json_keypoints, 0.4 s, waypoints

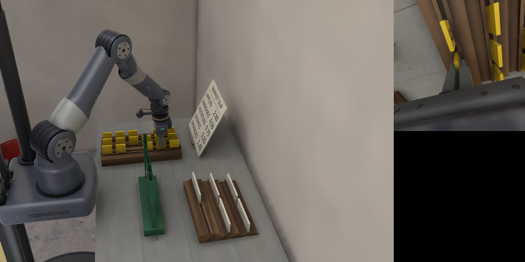R 434 301 71, 0 0 -100, -1 100 0, 5. Base. Camera 295 -1202 1135, 16 82 -55, 98 -18 2
{"arm": {"points": [433.6, 301.4, 190.8, 433.8, 289.0, 70.8, 433.7, 313.7, 70.8]}, "base": [0.0, 0.0, 0.000]}

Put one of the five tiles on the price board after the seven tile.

{"arm": {"points": [432.4, 296.5, 243.0, 432.9, 286.4, 123.0, 432.4, 306.4, 123.0]}}
